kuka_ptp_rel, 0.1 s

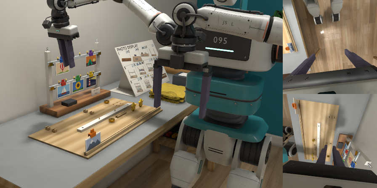R joints 12 124 -28 90 -60 90 -15, 261 -602 270, -20 -1 -98, 0 -100 1, 23. L joints 103 11 -86 85 103 -97 76, 440 -5 262, 0 0 -100, 0 100 0, 128. Torso joints 342. Base. Camera 1202 332 574, -81 -49 -31, -53 85 3

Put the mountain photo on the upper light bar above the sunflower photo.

R: PTP_REL {A1 -0.87, A2 -0.41, A3 1.50, A4 3.05, A5 -0.12, A6 -2.20, A7 3.50}
L: PTP_REL {A1 0.03, A2 0.05, A3 0.02, A4 0.11, A5 0.01, A6 0.00, A7 0.07}
